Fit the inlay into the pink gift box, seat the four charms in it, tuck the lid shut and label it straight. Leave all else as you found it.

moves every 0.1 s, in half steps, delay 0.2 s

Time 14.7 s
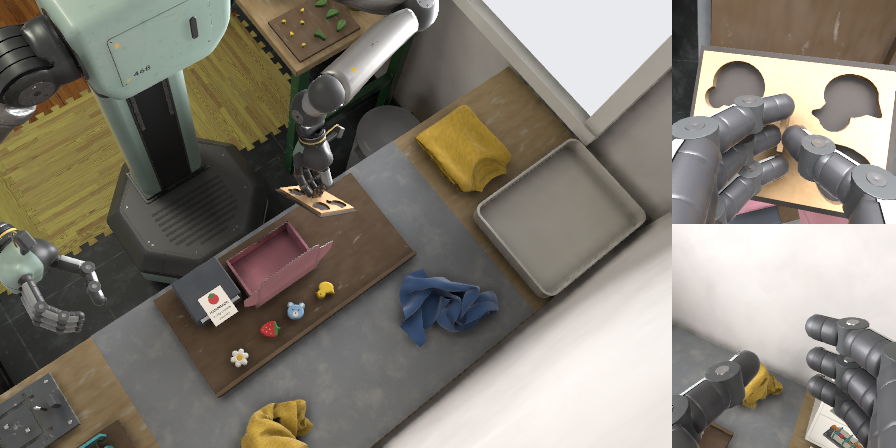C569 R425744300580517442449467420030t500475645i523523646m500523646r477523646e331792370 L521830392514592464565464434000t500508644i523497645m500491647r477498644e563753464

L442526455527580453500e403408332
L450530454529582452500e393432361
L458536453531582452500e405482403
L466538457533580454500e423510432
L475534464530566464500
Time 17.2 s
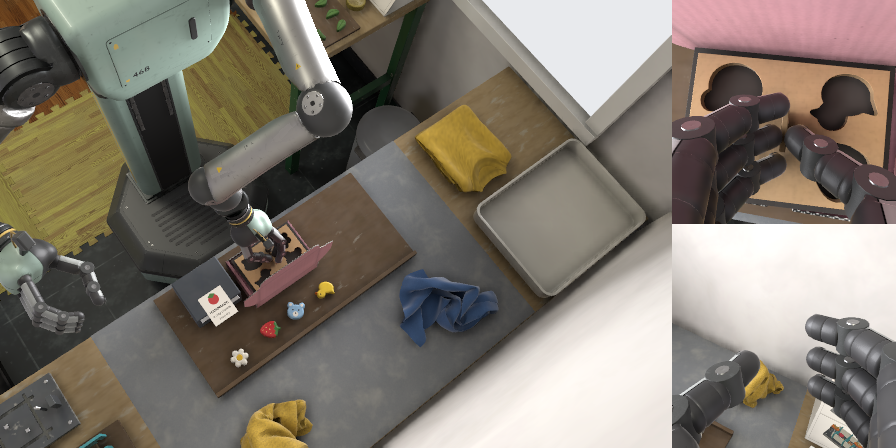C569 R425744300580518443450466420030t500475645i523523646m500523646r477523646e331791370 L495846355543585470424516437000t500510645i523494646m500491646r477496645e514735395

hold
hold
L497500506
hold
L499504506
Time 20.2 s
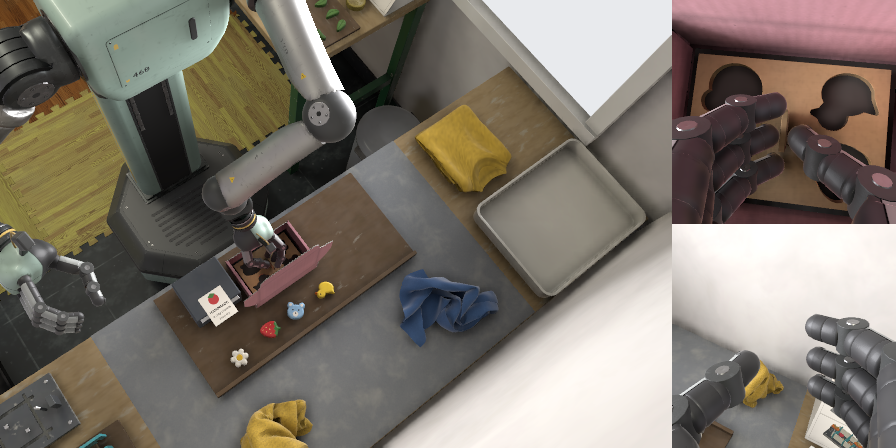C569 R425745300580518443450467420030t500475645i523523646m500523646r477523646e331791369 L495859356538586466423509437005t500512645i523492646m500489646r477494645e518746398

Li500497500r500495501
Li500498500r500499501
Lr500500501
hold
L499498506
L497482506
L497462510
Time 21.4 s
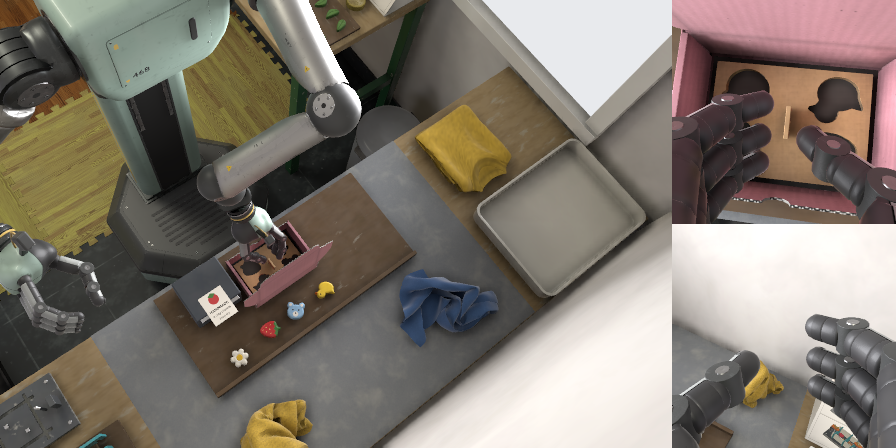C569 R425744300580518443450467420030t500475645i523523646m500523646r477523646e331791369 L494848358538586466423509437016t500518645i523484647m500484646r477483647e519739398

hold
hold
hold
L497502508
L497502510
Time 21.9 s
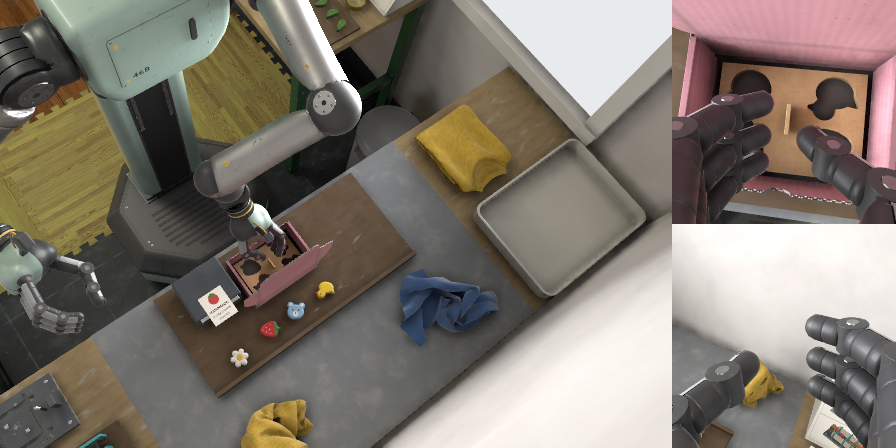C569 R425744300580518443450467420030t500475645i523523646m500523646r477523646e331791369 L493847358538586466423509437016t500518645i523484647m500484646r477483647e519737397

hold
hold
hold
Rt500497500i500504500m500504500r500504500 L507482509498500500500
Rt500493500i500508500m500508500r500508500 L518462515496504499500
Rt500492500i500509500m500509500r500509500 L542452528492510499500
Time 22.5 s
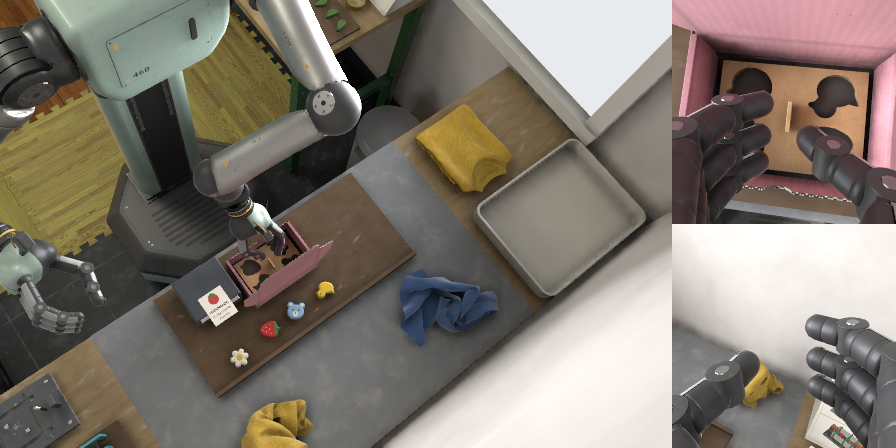C569 R425745300580518443450467420031t500475645i523523646m500523646r477523646e331791369 L493846358538586466423509437016t500518645i523484647m500484646r477483647e519738397

L567450540488514500500
L582452546488516500500
L588456547486516498500
L591460544486514496500e609460627
L595466538488512496500e603466651
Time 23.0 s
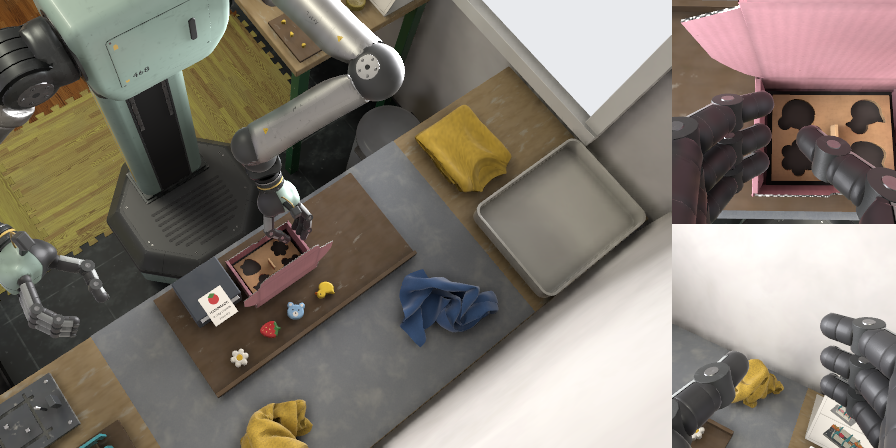C569 R425744300580518443450467420048t500467645i523532646m500532646r477532646e331791369 L510833366533582454416504446016t500518645i523484647m500484646r477483647e536726409

L600470535490510499500e594480671
L600474533490510499500e573490676
L601474531488512496500
L597474528486514496500e532530668
L585476525488514498500e516552654
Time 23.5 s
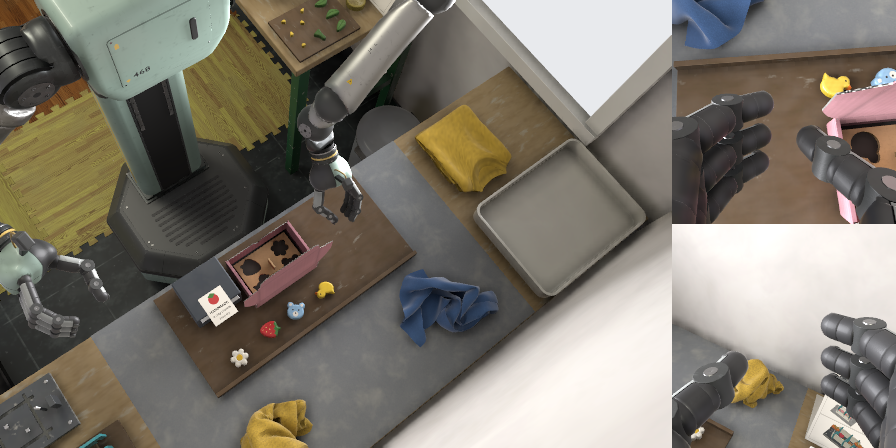C569 R425744300580518443450467420048t500467645i523532646m500532646r477532646e331792370 L537824375530576442411501454016t500518645i523484647m500484646r477483647e561717451

L573478523488512496500e501552615
L546486517e497526548
L515498508e501506496
Le504498470
hold
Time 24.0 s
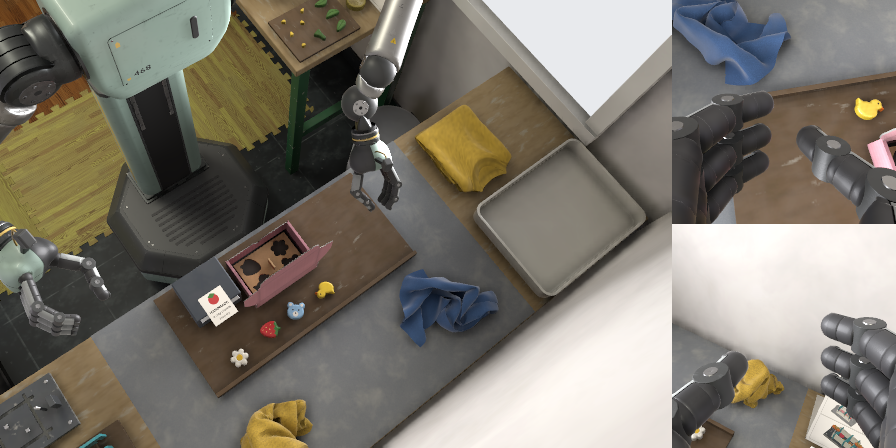C569 R425744301580518443450466420048t500467645i523532646m500532646r477532646e331792369 L555818380527570433407500462016t500518645i523484647m500484646r477483647e564726492

hold
hold
R497498508
R501502504
R506506501500498502500
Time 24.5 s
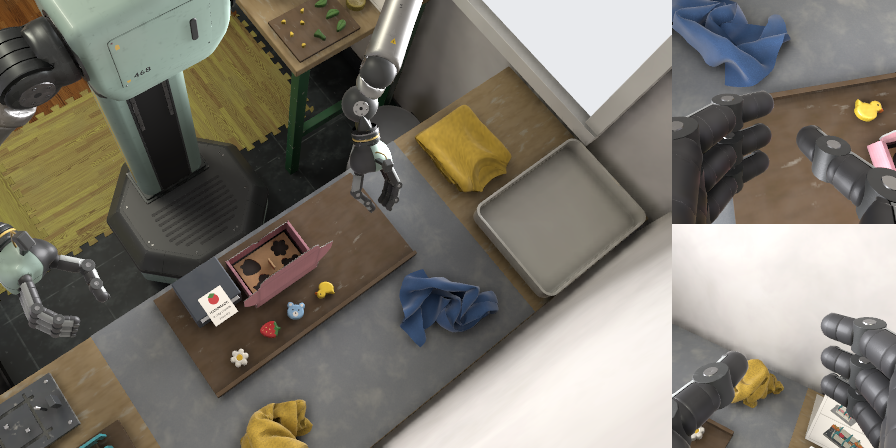C569 R425744300580518443450466420048t500467645i523532646m500532646r477532646e330792369 L555818379527570433407500462016t500518645i523484647m500484646r477483647e564727492

R512510498497494504500e518494472
R517514496497492504500e527498470
R525520498497490506500e528500464
R531524496497488508500e528498458
R539528496497484508500e535498455
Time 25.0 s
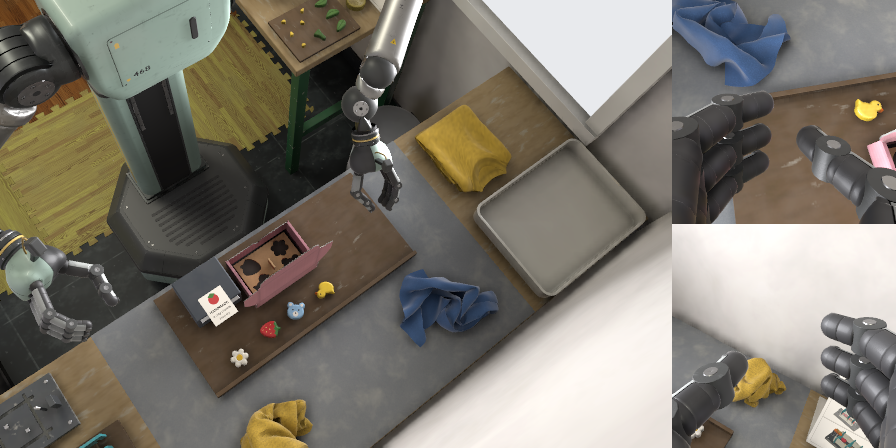C569 R428747299581519445454464419048t500467645i523532646m500532646r477532646e333792368 L555818379527570434407500462016t500518645i523484647m500484646r477483647e564726492

R547534497495482509500e539500453
R555538498494480511500e543500452
R560542503492478513500e550498449
R568546506490474515500e556498448
R573550511487472516500e560496446
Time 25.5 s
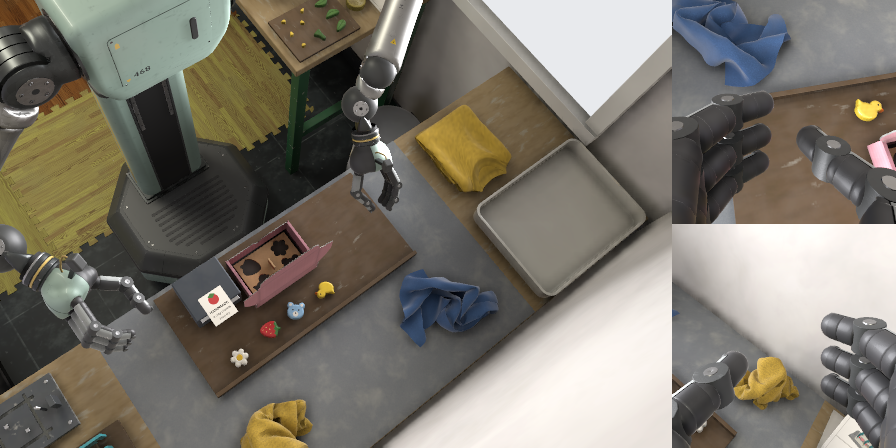C569 R443757297587526459472456414048t500467645i523532646m500532646r477532646e340794361 L555818379527570434407500462016t500518645i523484647m500484646r477483647e564727492

R581554516485470518500e565494445
R584556522485468518500e567492445
R585558529483466520500e571488444
R584562535479464521500
R583566538476460523500
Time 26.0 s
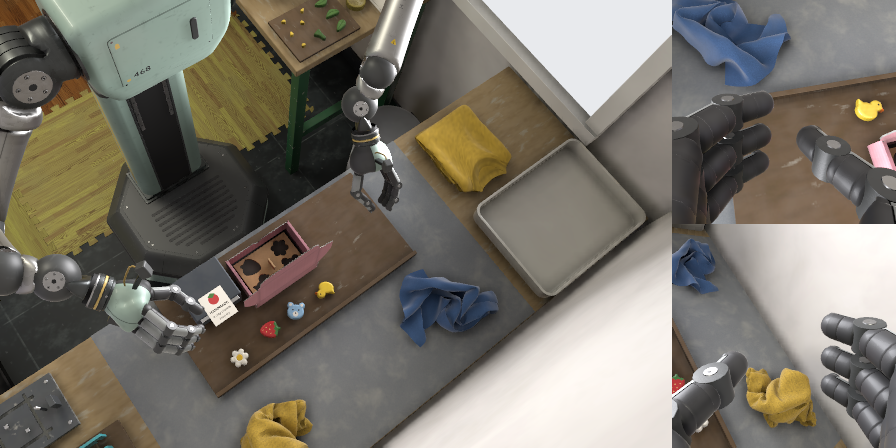C569 R466772301591537480505443418048t500467645i523532646m500532646r477532646e352794352 L555818379527570434407500462016t500518645i523484647m500484646r477483647e564727492

R581570542474458523500
R574574545472458522500e578474451
R564576546472458524500e574466452
R554578544470456526500e577464455
R543578541468456526500e579464459 L499502506
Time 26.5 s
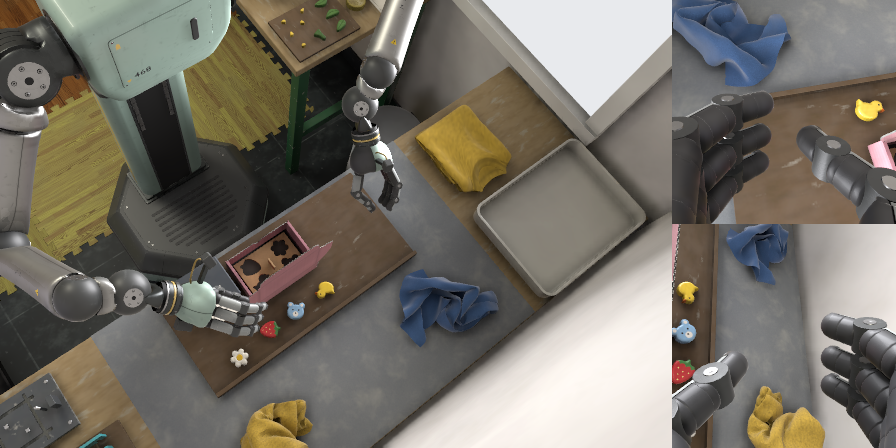C569 R487790311585553501543432440048t500467645i523532646m500532646r477532646e366790341 L555818379527570434407500462016t500518645i523484647m500484646r477483647e564727492

R532578533468456526500e576462463
R519576525468456526500e574456464
R508576517468456526500e571456468
R495574505470460526500e571456472
R486568496470462526500e568454476
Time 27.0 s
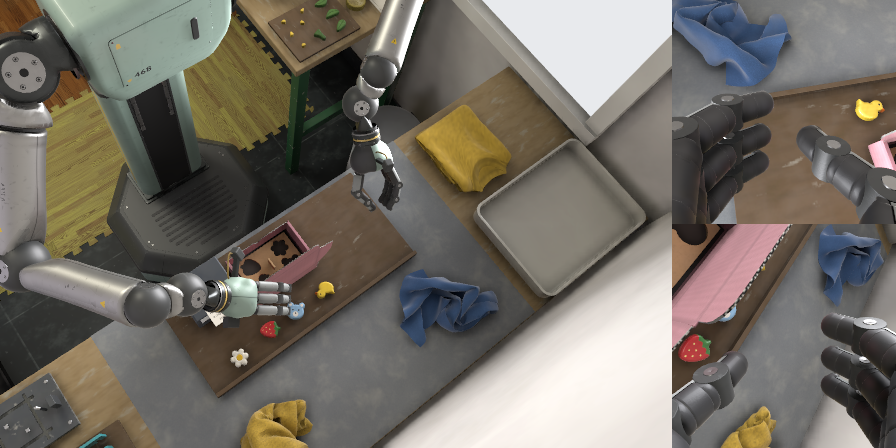C569 R498815321563576515578437492048t500467645i523532646m500532646r477532646e380780331 L555818380527570434407500462016t500518645i523484647m500484646r477483647e564727492

R480560487472462526500e566452479
R473554478472464526500e563456483
R468546471474468525500e559458486
R464538468476472523500e556460490
R461530464479474521500e554462492
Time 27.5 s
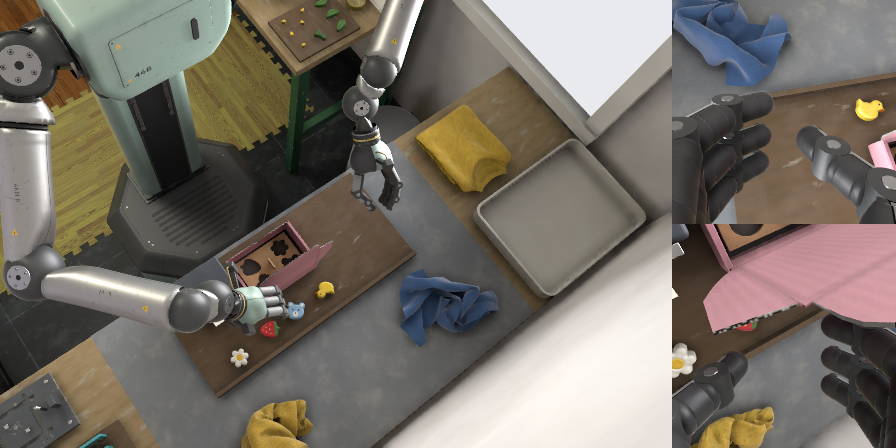C569 R493833317537592510585462537048t500467645i523532646m500532646r477532646e390769325 L555818380527570434407500462016t500518645i523484647m500484646r477483647e564727492

R461524462481476521500e553464494
R465518465483480518500e553470496
R468512467486484516500e551476499
R472508472490488515500e546480503
R475506478492490511500e546484503
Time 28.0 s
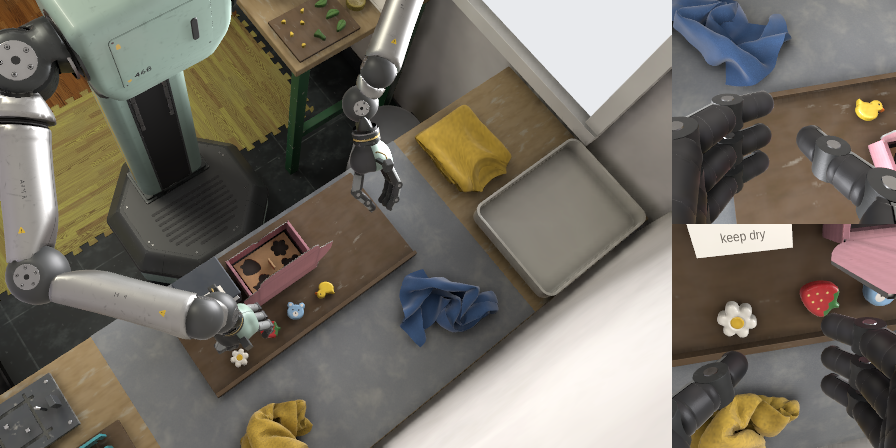C569 R483840305518598499579486560048t500467645i523532646m500532646r477532646e395760322 L555818380527570434407500462016t500518645i523484647m500484646r477483647e564727492

R482504487493492507500
R487502492495496505500
hold
hold
hold
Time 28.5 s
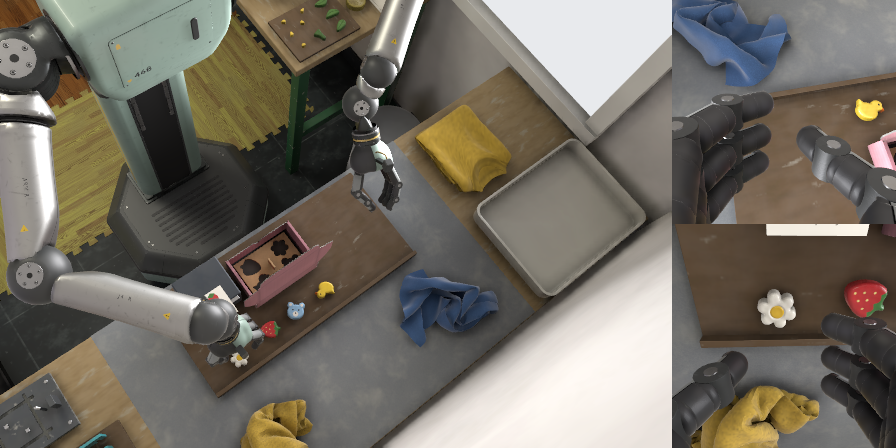C569 R479841300511599493575496567048t500467645i523532646m500532646r477532646e397756321 L555818380527570434407500462016t500518645i523484647m500484646r477483647e564727493

R495502505
R495508505
R495528503e539502508
R495548503e545504509
R496556501e545514513
R493550503
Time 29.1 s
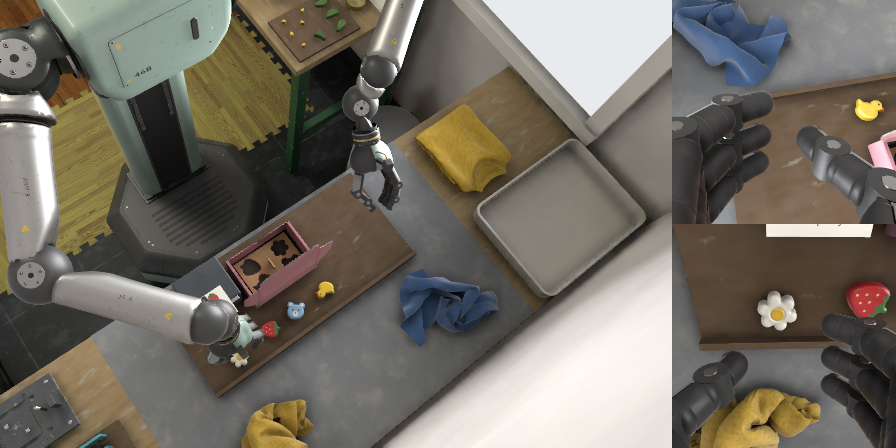C569 R478843300510599493575497567048t500467645i523532646m500532646r477532646e398756321 L555818380527570434407500462016t500518645i523484647m500484646r477483647e564727493

R493530505
hold
R497500506500498500500
hold
hold
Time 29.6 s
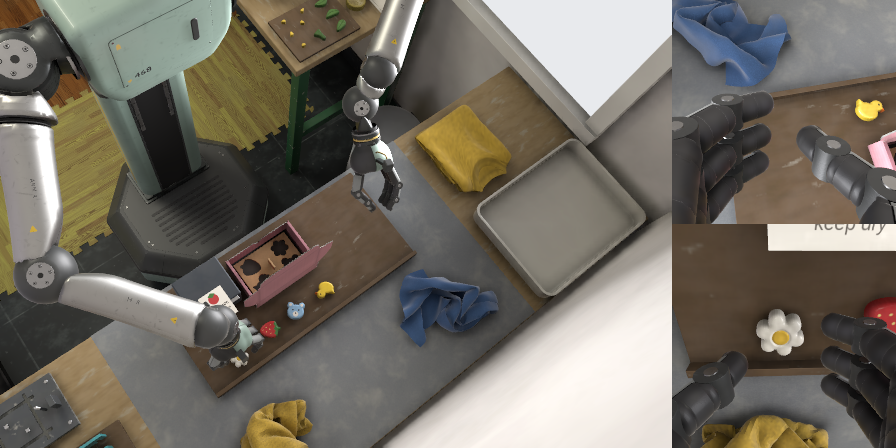C569 R478853299510599493575497567048t500467645i523532646m500532646r477532646e399759322 L555818380527570434407500462016t500518645i523484647m500484646r477483647e564727493

R495502503
hold
R493502503
R494504501
hold
hold
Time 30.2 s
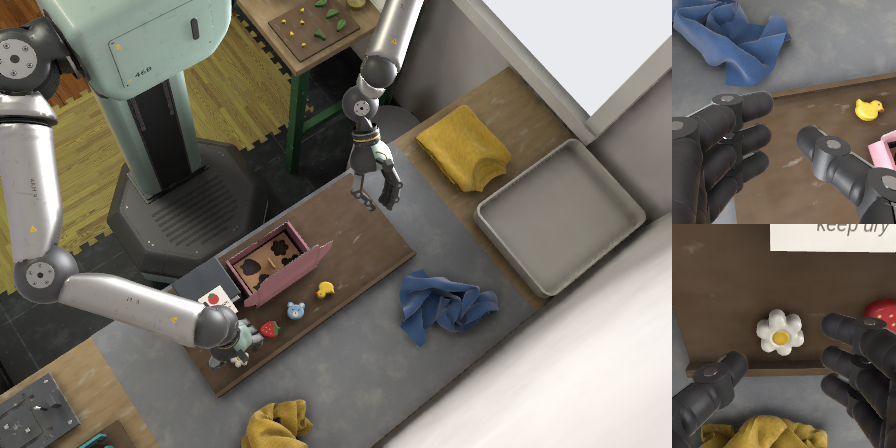C569 R478853299510599493574497567048t500467645i523532646m500532646r477532646e399759322 L555818380527570434407500462016t500518645i523484647m500484646r477483647e564727493

R495500505
hold
R496512501i500499500m500499500r500499500
R498534498
R498548500
R496548501
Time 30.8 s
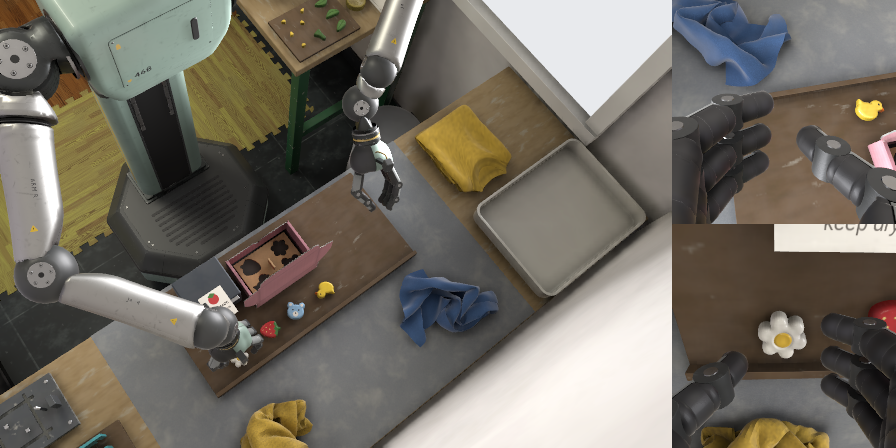C569 R478855299510599493574497567048t500467645i523532646m500532646r477532646e399759322 L555818380527570434407500462016t500518645i523484647m500484646r477483647e564727493

R495534503
R497514506
hold
hold
hold
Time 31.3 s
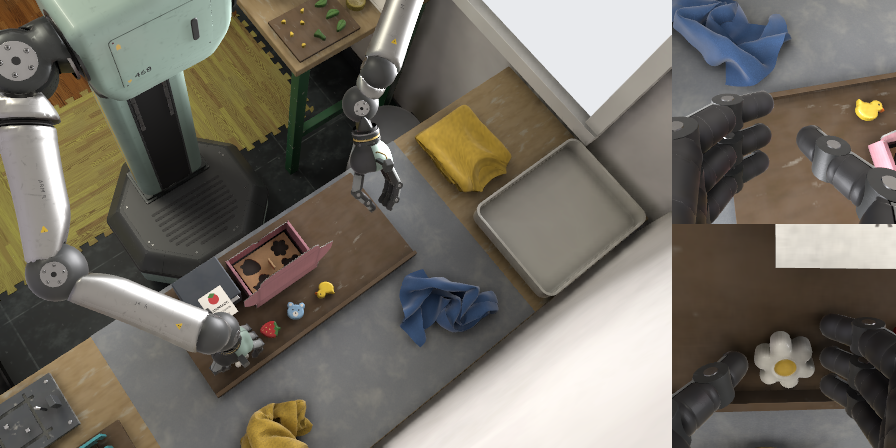C569 R478864298510599493574497567048t500467645i523532646m500532646r477532646e401764324 L555818380527570434407500462016t500518645i523484647m500484646r477483647e564727493

R495504503
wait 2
Rt500502500i500499500m500499500r500499500
Rt500505500i500495500m500495500r500495500
Rt500508500i500492500m500492500r500492500
Rt500511500i500489500m500489500r500489500
R493504505t500502500i500499500m500499500r500499500
Rt500504499i500499500m500499500r500500499
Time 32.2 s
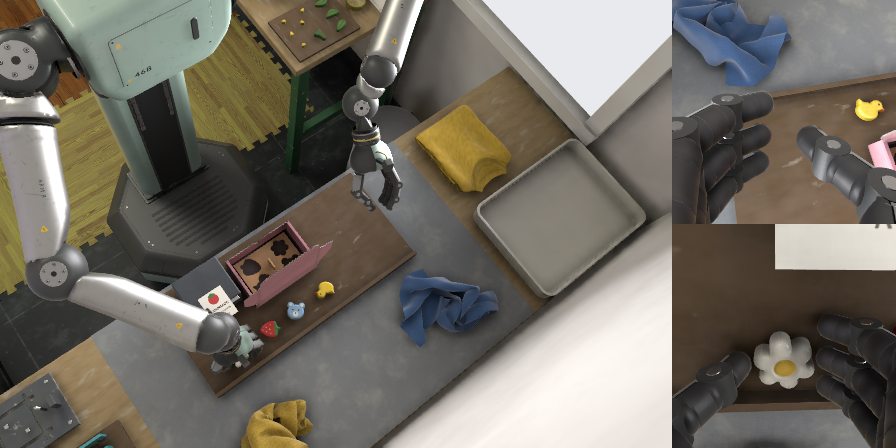C569 R478864298511599493574497567040t500470645i523529646m500528646r477528646e402764324 L555818380527570434407500462016t500518645i523484647m500484646r477483647e564727492

Rt500507497m500496498r500500499
Ri500499500
Rt500508498i500497500m500492498r500497500
Rt500506499r500497500
R493500505
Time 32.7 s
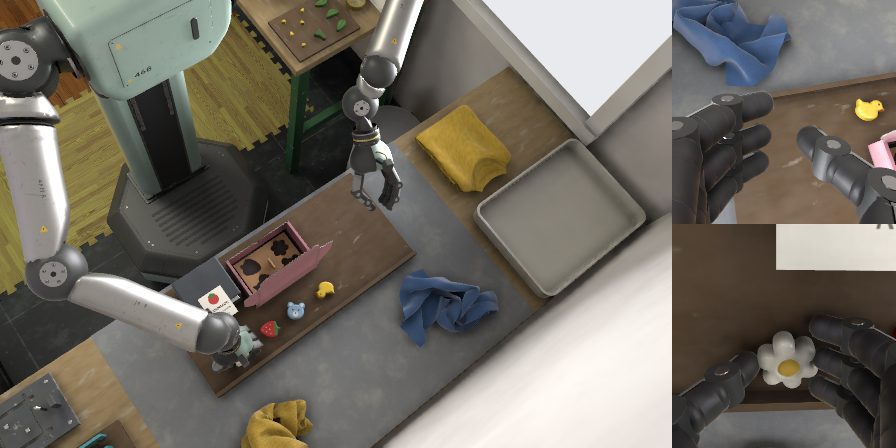C569 R478864298511599493574497567034t500475644i523525646m500527647r477523646e401764324 L555818380527570434407500462016t500518645i523484647m500484646r477483647e564727492

R493478503m500490498
R495450503500502500500t500506499i500498500r500498500
R493420509502502498500
R488400514505502497500e510456487
R485388518507504497500e511436483
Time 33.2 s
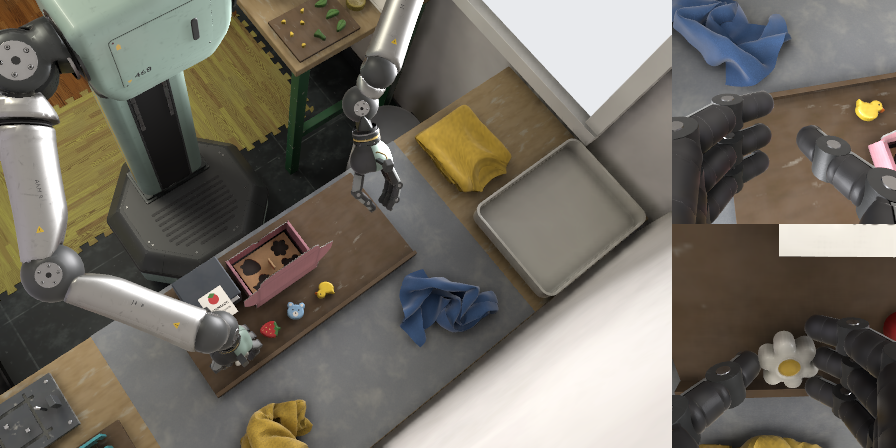C569 R478858298511599493574497567034t500475644i523522646m500526647r477521646e400761323 L555818380527570434407500462016t500518645i523484647m500484646r477483647e564727493

R487382520508506497500t500508498i500499500m500490498e513418484
R492384529510506497500e518404486
R498390542512506498500e525400492
R509400560515506496500e532406501 Le506494462
R521414576515508496500e542416506
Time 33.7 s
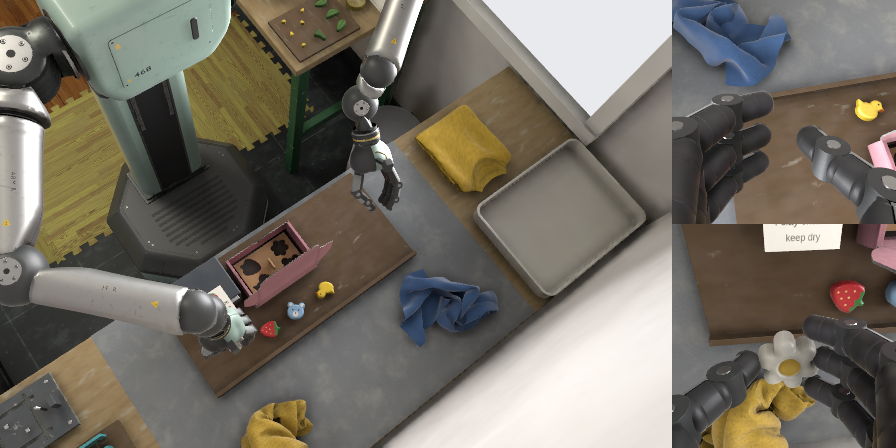C569 R476829303514599498577490563033t500476645i523521646m500527647r477520646e392742318 L555818380527570434407500462016t500518645i523484647m500484646r477483647e564727493

R531432591517510496500e549434509
R538452601517510496500e557464510
R541474605519508497500e561496509
R545496608519508495500e562520507
R540528601515508496500
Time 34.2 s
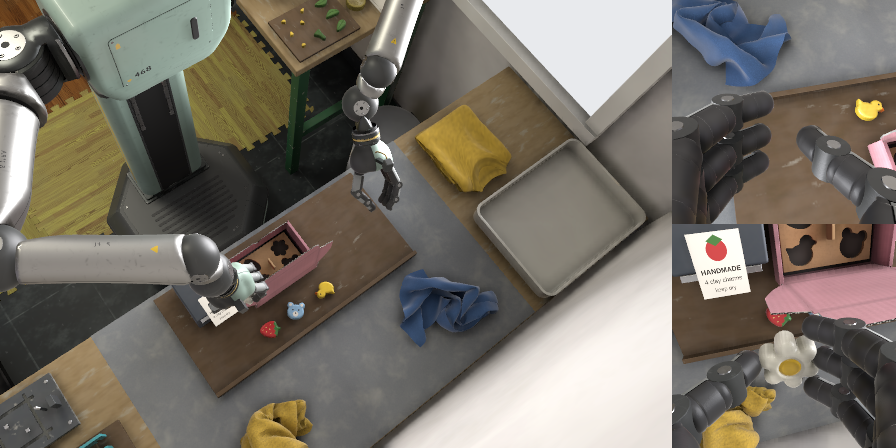C569 R483807324518598510581479555033t500476645i523520646m500527647r477520646e394721318 L555818380527570434407500462016t500518645i523484647m500484646r477483647e564726492

R535556594512506498500
R527580579510504497500
R523596566508504497500
R517604553
R513608548504502499500
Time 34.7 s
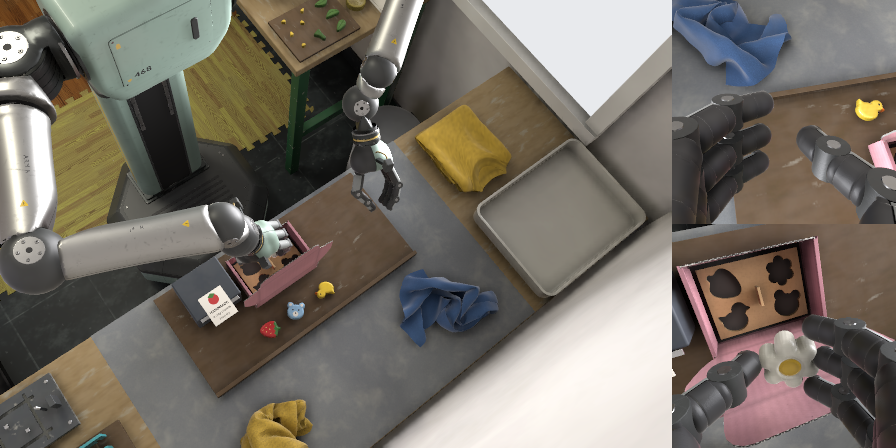C569 R493814348521595521584471547033t500476645i523520646m500527647r477520646e406730320 L555818380527570434407500462016t500518645i523484647m500484646r477483647e564726492

R511606546505502497500
R508600540502502498500
R504582527500502498500
R500562512
R495534503
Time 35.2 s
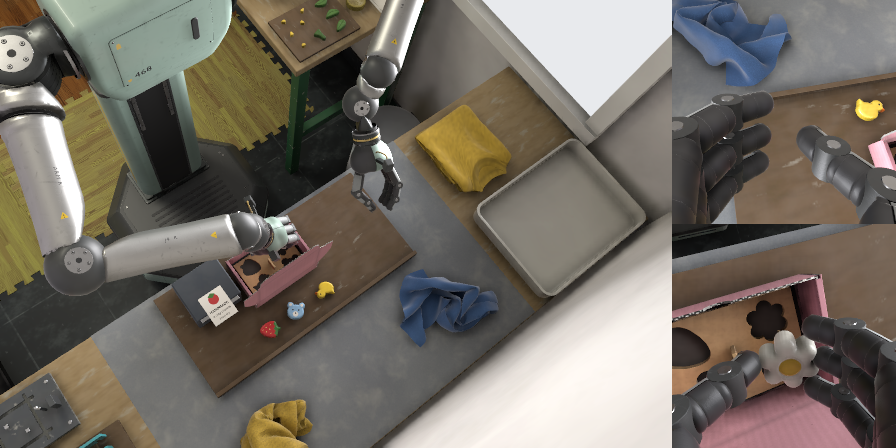C569 R499845363523594525584468543033t500476645i523520646m500527647r477520646e415750324 L556818380527570434407500462016t500518645i523484647m500484646r477483647e564726492

hold
hold
hold
hold
hold
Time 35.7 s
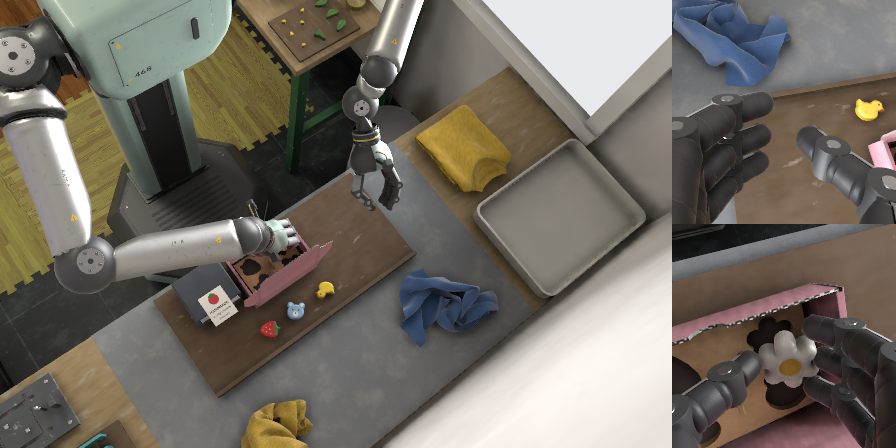C569 R499854365524594525584467543033t500476645i523520646m500527647r477520646e415755326 L555818380527570434407500462016t500518645i523484647m500484646r477483647e564726492

R498510500504496513500
R498520500508492525500
R500528502507494521500
R498530502504496511500
R493520503501498504500
hold
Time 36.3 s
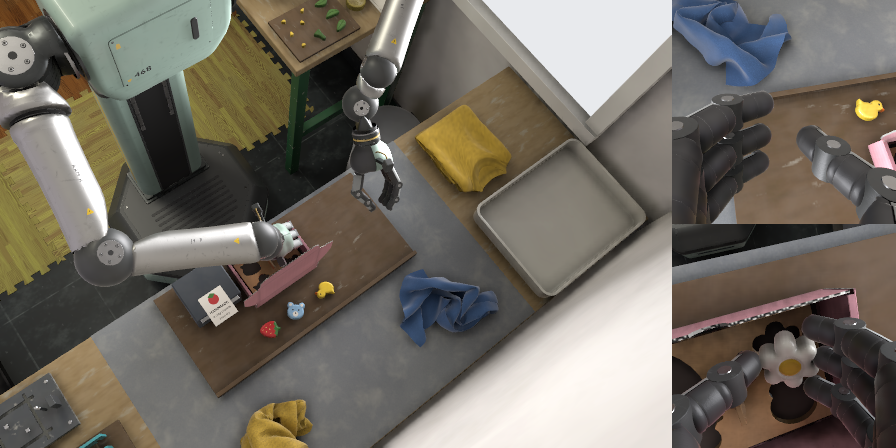C569 R500857364511595529586476545033t500476645i523520646m500527647r477520646e424756330 L556818380527570434407500462016t500518645i523484647m500484646r477483647e564726492

R494502501
hold
hold
R496504501500500498500
R494506499503500496500t500506498m500488497r500498499
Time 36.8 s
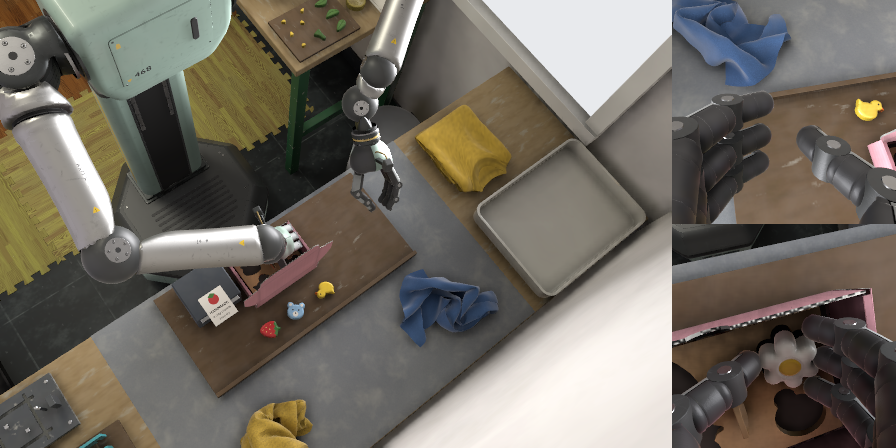C569 R499860364509595530586477545033t500476645i523520646m500527647r477520646e425757331 L555818380527570434407500462016t500518645i523484647m500484646r477483647e564726492

hold
hold
hold
hold
Rt500503500m500494499r500500501
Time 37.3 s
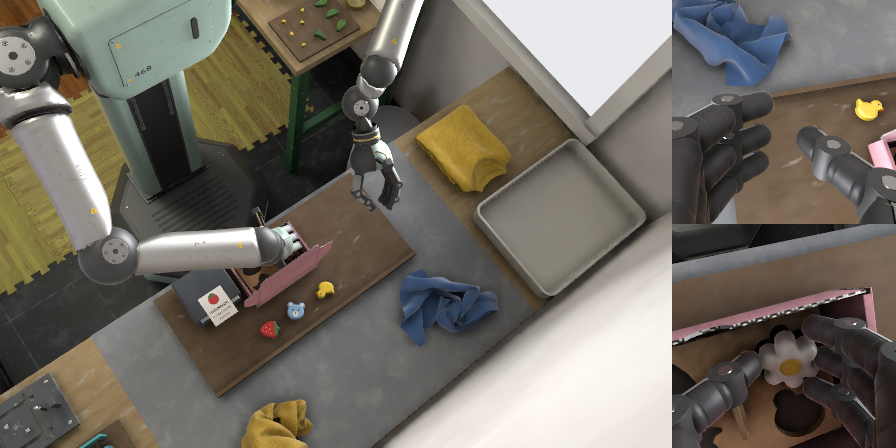C569 R499860364511594531586476545033t500477644i523520646m500527647r477519645e424757330 L555818380527570434407500462016t500518645i523484647m500484646r477483647e564726492

Rt500501500m500500501r500501500
Rt500499500i500501500m500501500
hold
R496504501t500498500i500502500m500500499r500501500
Rt500497500i500502500r500502500
Rt500496500i500503500m500501499r500502500
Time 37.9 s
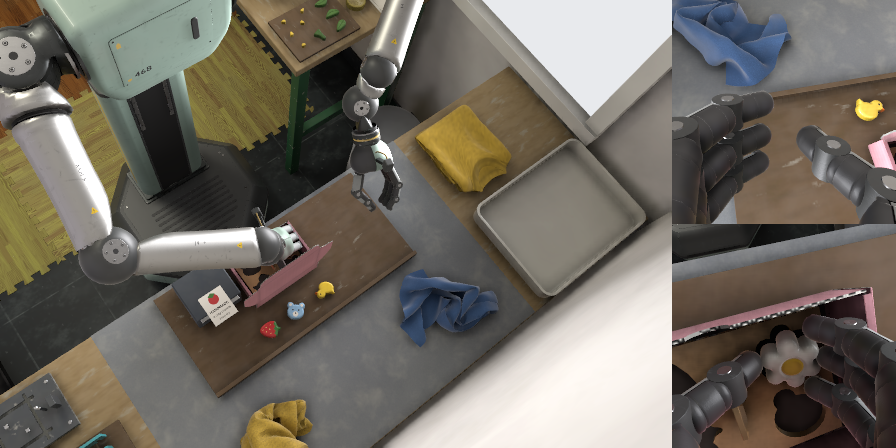C569 R499860364510594531586476545036t500477644i523521646m500530648r477520645e424757330 L555818380527570434407500462016t500518645i523484647m500484646r477483647e564726492

Rt500496501i500502500
Rt500495501
hold
R494492499t500495501m500499500
R493474495t500495501m500498500
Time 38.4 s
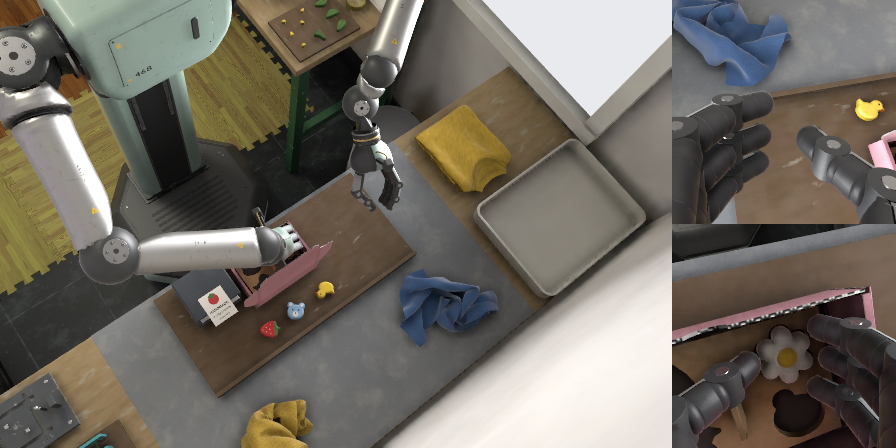C569 R500860364511594531586476545038t500475644i523524646m500530647r477522645e424757330 L556818380527570434407500462016t500518645i523484647m500484646r477483647e564726492

R493458493t500498500i500502500m500497500r500503500
R491448491e513466496
R491458493t500501500i500502500m500498500r500503501e516474500
R494482497r500502501e519490507
Rt500500501r500502501e523502511
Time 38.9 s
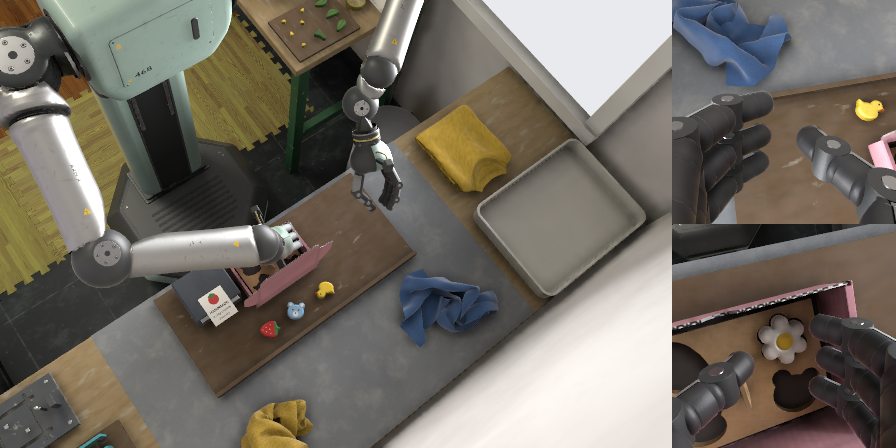C569 R499852362511594531586475545040t500471644i523525646m500528646r477524645e422752328 L555818380527570434407500462016t500518645i523484647m500484646r477483647e564727492

hold
hold
R490474497497484495500t500496500i500505500m500504500r500505500
R487444492493466491500t500495500
R482416483488452488500t500496500m500504500
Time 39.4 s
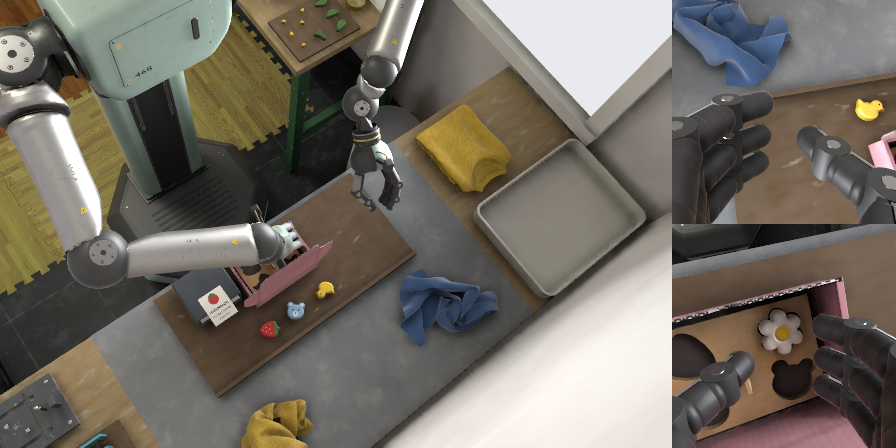C569 R499849361511594531586475545039t500471645i523526646m500527646r477526647e422750327 L556818380527570434407500462016t500518645i523484647m500484646r477483647e564726492

R477398476486440486500r500502500
R472388472486430486500
R468392467484424486500
R460398456484416484500e486408502
R451412446484412486500e479414505
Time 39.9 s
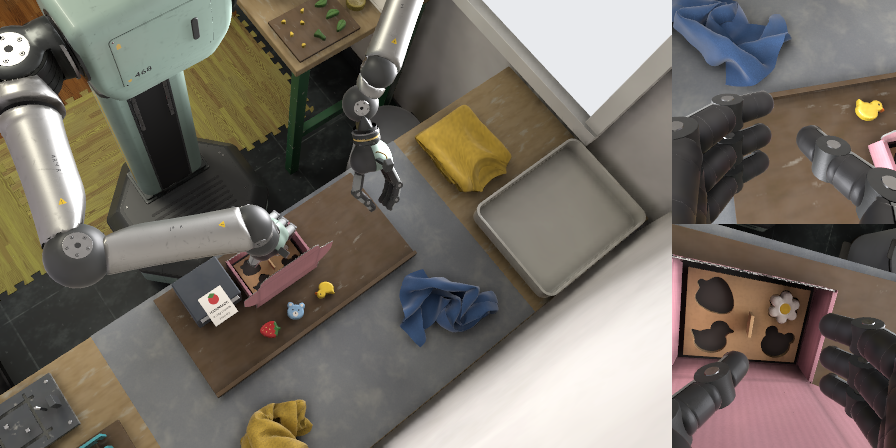C569 R494826356508596526551474582047t500467645i523531646m500531646r477531647e417731323 L555818380527570434407500462016t500518645i523484647m500484646r477483647e564727492

R451438434484408487500e485434508
R458466425484404487500e497456510
R481484422485400490500e526464518
R504494430485400492500
R524498435485398494500
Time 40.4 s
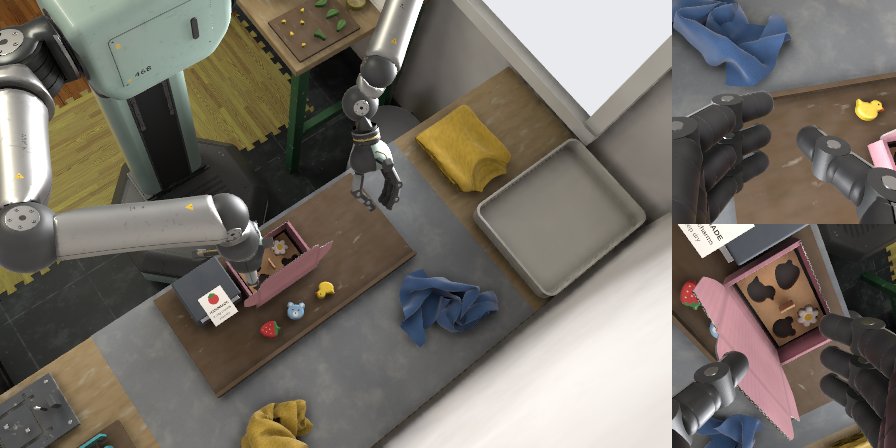C569 R484805339505599516467487594047t500467645i523531646m500532646r477532647e406709323 L555818380527570433407500462016t500518645i523484647m500484646r477483647e564726492

R533504440486400496500
R539514443488400496500
R536528445488402498500
R529558454490418499500e595556530
R519592468494442499500e583598514
